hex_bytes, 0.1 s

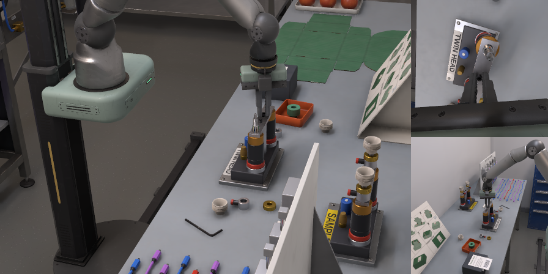R 117 830 1559, 0 100 0, 100 0 4, 9. Base. Camera 999, -2 50 87, 100 4 0

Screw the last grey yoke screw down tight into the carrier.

8008007FB807806AD2FEF800800800
